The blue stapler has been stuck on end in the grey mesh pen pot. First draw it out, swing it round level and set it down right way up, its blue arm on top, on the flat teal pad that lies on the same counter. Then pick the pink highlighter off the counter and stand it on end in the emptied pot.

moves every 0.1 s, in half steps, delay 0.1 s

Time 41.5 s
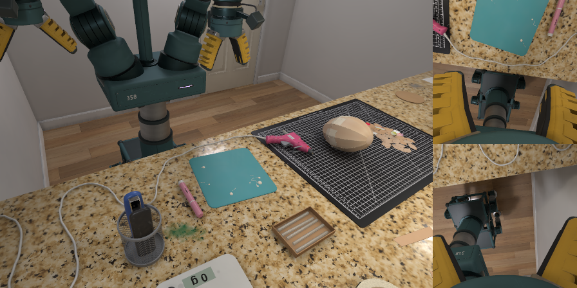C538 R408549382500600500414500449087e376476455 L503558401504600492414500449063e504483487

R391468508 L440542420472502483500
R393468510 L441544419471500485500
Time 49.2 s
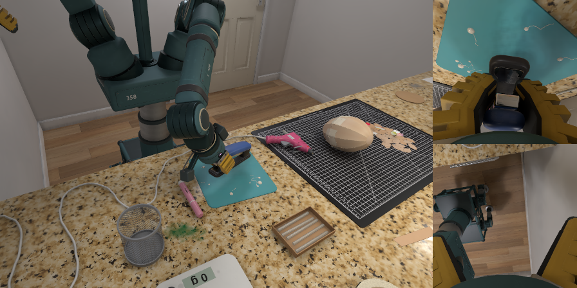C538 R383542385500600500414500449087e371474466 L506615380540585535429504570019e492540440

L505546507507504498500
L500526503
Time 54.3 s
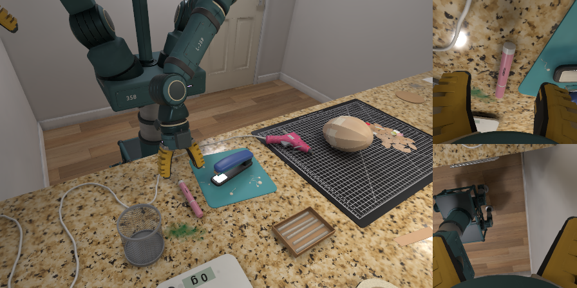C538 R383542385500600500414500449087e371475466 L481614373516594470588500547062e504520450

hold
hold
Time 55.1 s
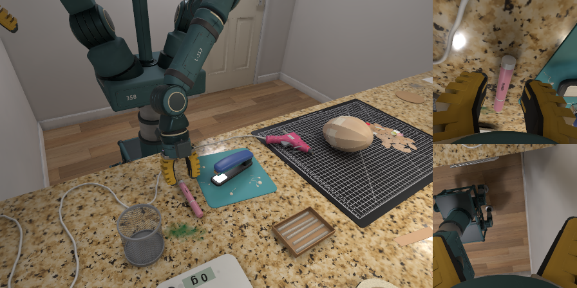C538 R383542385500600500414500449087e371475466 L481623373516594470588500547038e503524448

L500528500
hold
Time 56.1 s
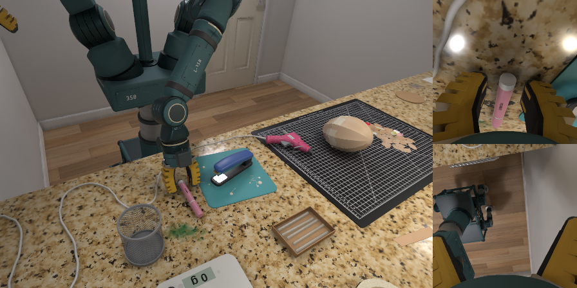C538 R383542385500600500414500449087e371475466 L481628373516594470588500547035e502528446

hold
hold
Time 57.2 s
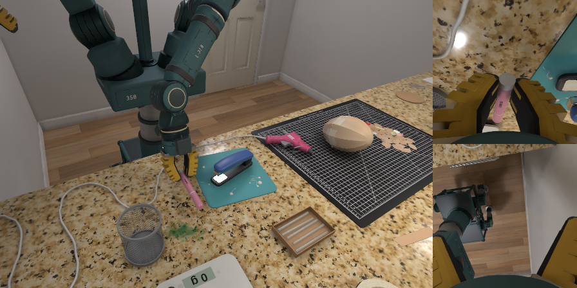C538 R383542385500600500414500449087e371475466 L481616373516594470588500547014e504521449

L500482500
hold
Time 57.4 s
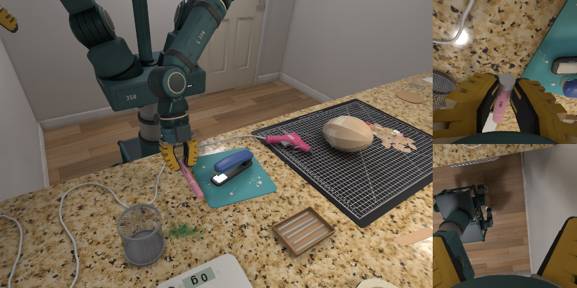C538 R383542385500600500414500449087e371474466 L481609373516594470588500547014e505518451

hold
L496480489502488513500
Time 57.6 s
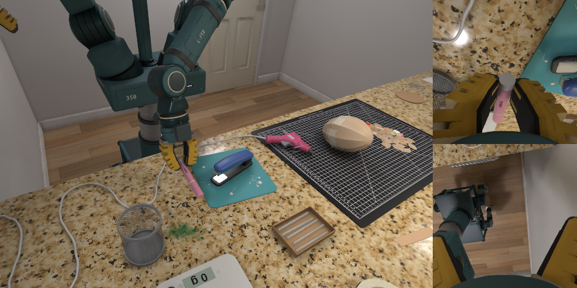C538 R383542385500600500414500449087e371474466 L481609373516594470588500547014e505518452

L491460476503478524500
L491450471505474531500
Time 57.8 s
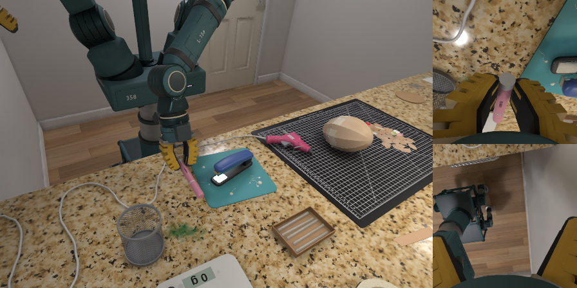C538 R383542385500600500414500449087e371475466 L481608372514595471587502550014e506518452

L488452471505476531500
L491454471506474532500
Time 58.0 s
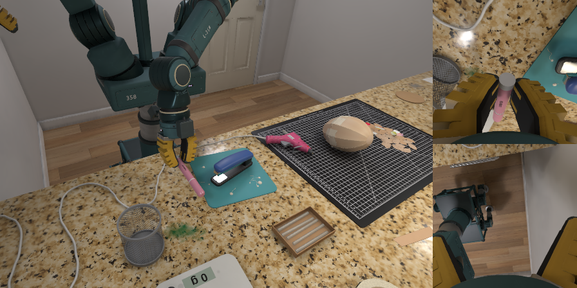C538 R383542385500600500414500449087e371474466 L480602369506596474581510558014e507519452

L488456471505474531500
L491458471505474531500
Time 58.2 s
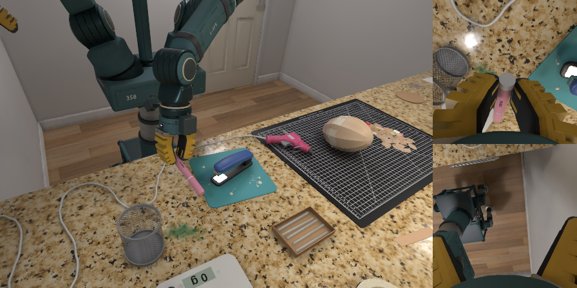C538 R383542385500600500414500449087e371474466 L479597366498597476574518565014e509521451

L490460472506476529500
L490464472506476529500
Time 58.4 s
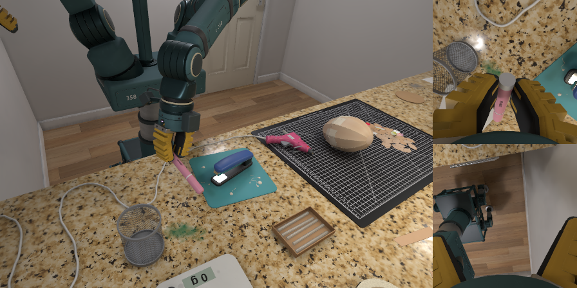C538 R383542385500600500414500449087e371474466 L478593363489597477565524572014e510523451

L488466471505474531500
L491468471505474531500
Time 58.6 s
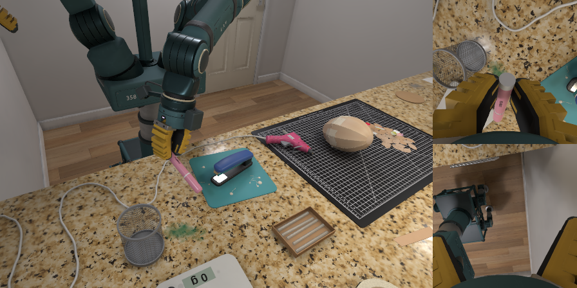C538 R383542385500600500414500449087e371474466 L477589360481596478556529578014e510525450

L491470471505476531500
L490472472505474531500
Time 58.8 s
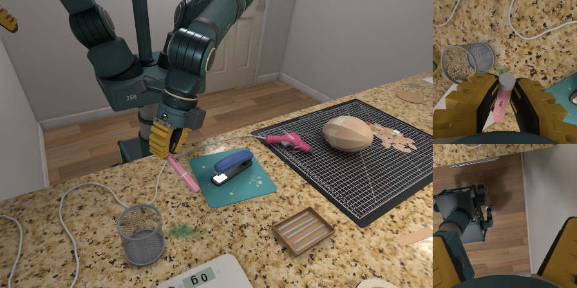C538 R383542385500600500414500449087e371474466 L476586357472594478544533583014e510527449

L490474472505474531500
L488476471505476531500
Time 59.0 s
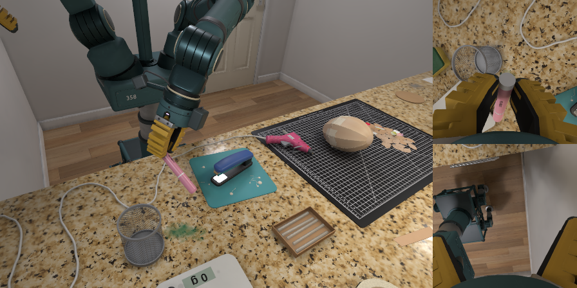C538 R383542385500600500414500449087e371474466 L475583354464590477532535588014e509530448

L488478471505476531500
L488482471505474531500
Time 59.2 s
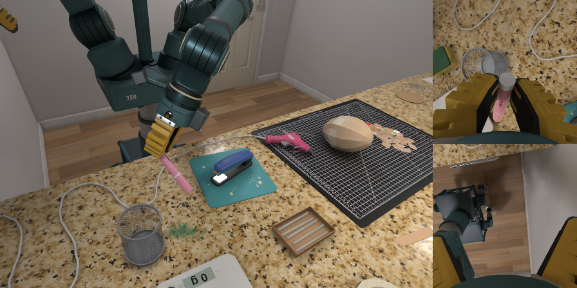C538 R383542385500600500414500449087e371474466 L473580351456586475520537591014e509532447

L490482472505474531500
L491486471505474531500
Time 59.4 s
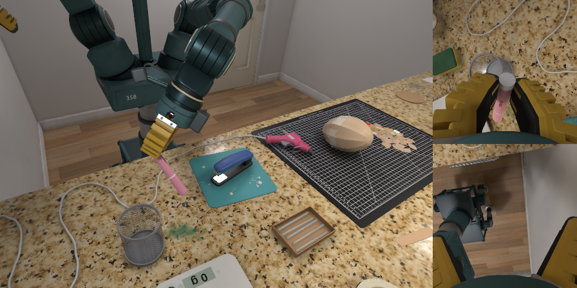C538 R383542385500600500414500449087e371474466 L472578348449582472508536593014e508535445

L491486471505474531500
L488490471506474529500
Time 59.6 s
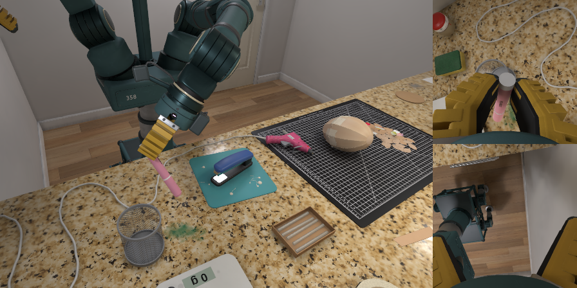C538 R383542385500600500414500449087e371474466 L471576345443576469495534594014e507537444

L490492472505474531500
L488494471505476531500
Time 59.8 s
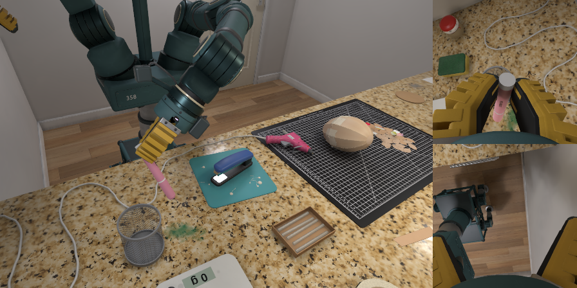C538 R383542385500600500414500449087e371474466 L470575342439571465483531593014e507540444

L491496471503474530500
L490500469505474531500
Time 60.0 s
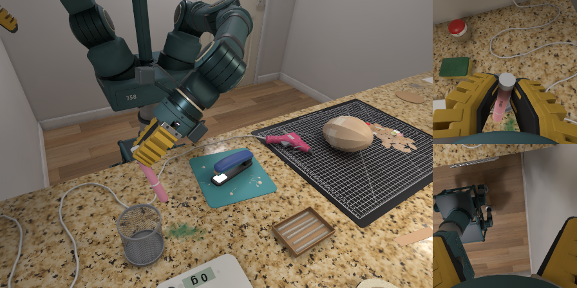C538 R383542385500600500414500449087e371474466 L469574339434564461471527592014e506542443

L491500471505474531500
L491502471505474531500
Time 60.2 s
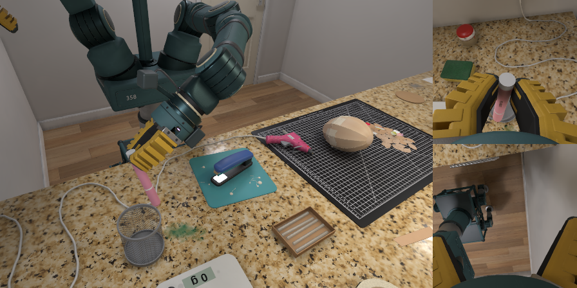C538 R383542385500600500414500449087e371474466 L468574336432558455460522589014e506545442

L491504471505474531500
L490508472505476531500
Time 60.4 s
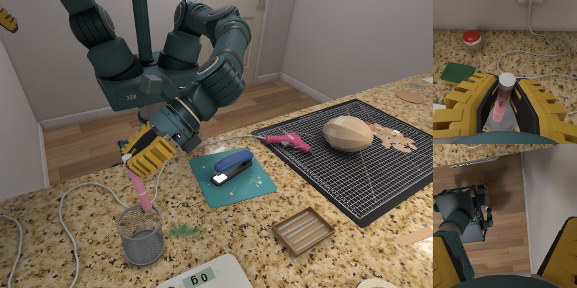C538 R383542385500600500414500449087e371474466 L467574333430551450450515585014e506547442

L491508474505476528500
L495506482503484518500
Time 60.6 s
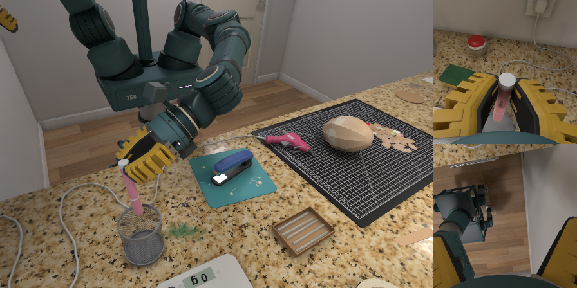C538 R383542385500600500414500449087e371474466 L466575330429544445441507581014e505550441

hold
hold
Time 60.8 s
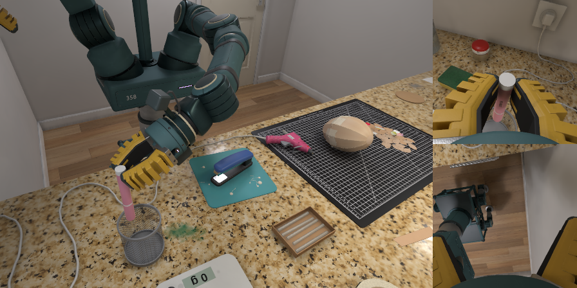C538 R383542385500600500414500449087e371474466 L465576328430540441436501577014e505552441

L499498501500500500500
hold
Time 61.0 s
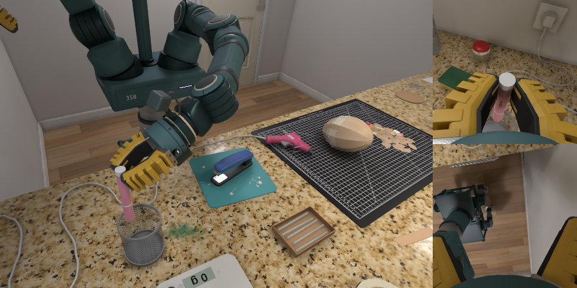C538 R383542385500600500414500449087e371474466 L465576328430539440435501576014e505552441

L500500500
L500508500
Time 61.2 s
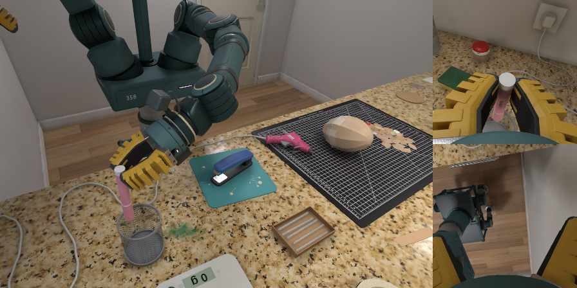C538 R383542385500600500414500449087e371474466 L465576328430539440435501576014e506551441

L500548500501500499500
L500590500503500497500
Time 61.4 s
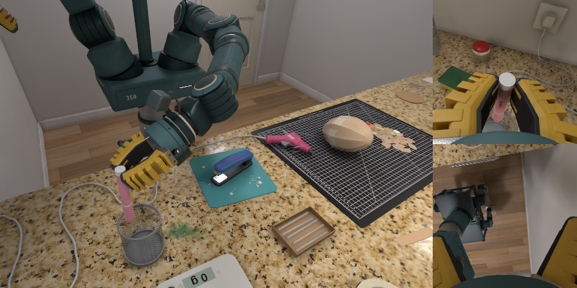C538 R383542385500600500414500449087e371474466 L465576328430539440435501576014e506552441

L500610500503500497500
L500600500503500497500
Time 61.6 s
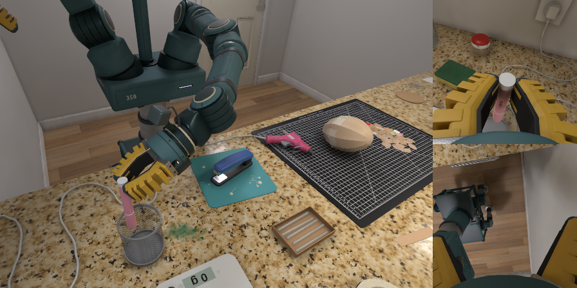C538 R383542385500600500414500449087e371474466 L465585328430541441436501576014e505556441

L501580501
L499560501500500497500
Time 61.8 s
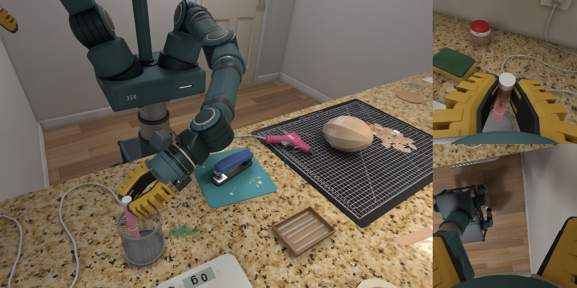C538 R383542385500600500414500449087e371475466 L465596328431542441436501576014e504563440

L500532500
hold
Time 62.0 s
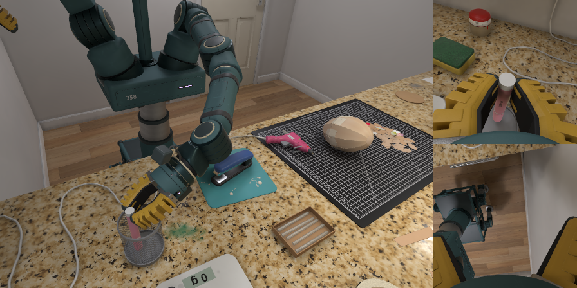C538 R383542385500600500414500449087e371474466 L465602328431542441436501577014e502567440

L500500500501500499500
L500500500
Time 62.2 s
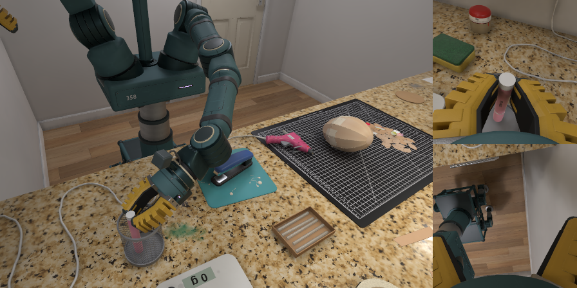C538 R383542385500600500414500449087e371474466 L465604328431542441436502576014e502568440

hold
L500502500500500500510
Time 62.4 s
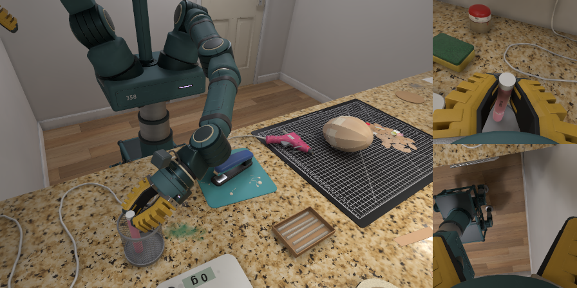C538 R383542385500600500414500449087e371474466 L465604328431543441436502576014e501567440

hold
hold
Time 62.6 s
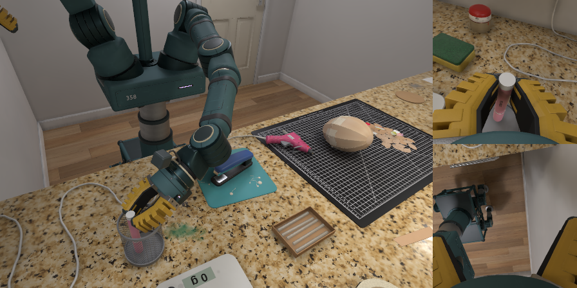C538 R383542385500600500414500449087e371474466 L465604328431543441436502576014e501567440

hold
hold
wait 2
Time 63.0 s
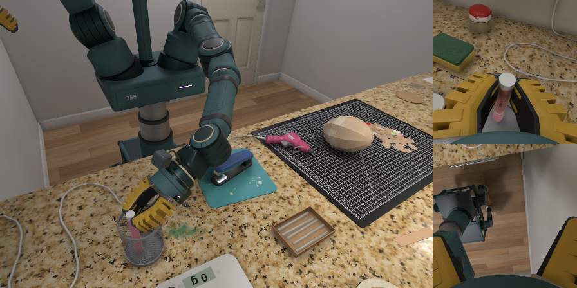C538 R383542385500600500414500449087e371474466 L465604328431543441436502576014e502567440

hold
hold
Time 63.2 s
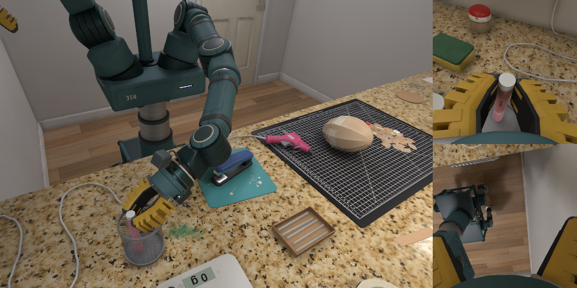C538 R383542385500600500414500449087e371474466 L465604328431543441436501576022e502567440

hold
L501496501
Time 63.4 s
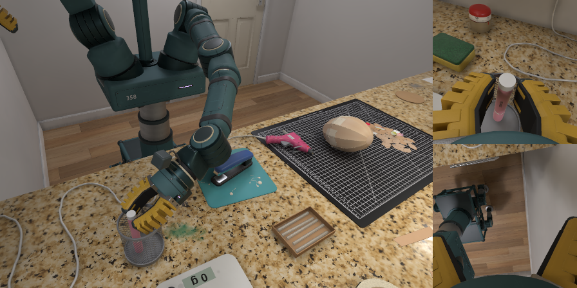C538 R383542385500600500414500449087e371474466 L465604328431543441436501576023e501568440

L503480503
L507462504
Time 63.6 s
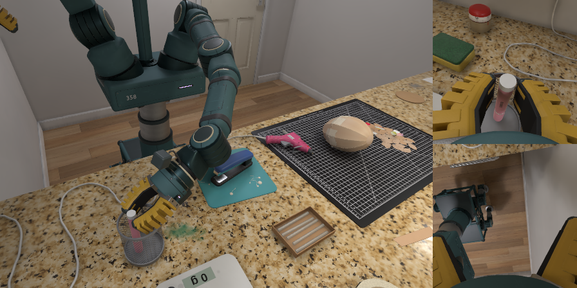C538 R383542385500600500414500449087e371474466 L465604328431543441436502577023e502567440

L509450505
L507452507
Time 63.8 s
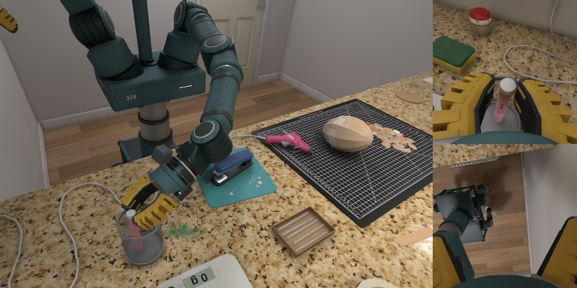C538 R383542385500600500414500449087e371474466 L466600329431543441436501576024e504565440

L503470505
L501490501
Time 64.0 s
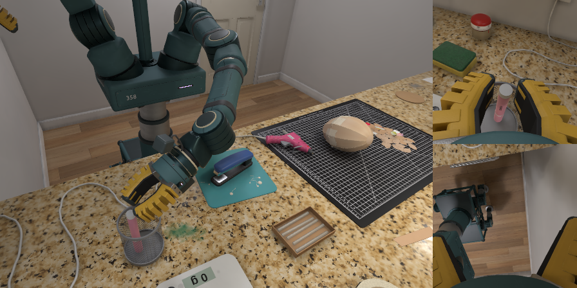C538 R383542385500600500414500449087e371474466 L466595329431543441435502576024e506561441

hold
hold
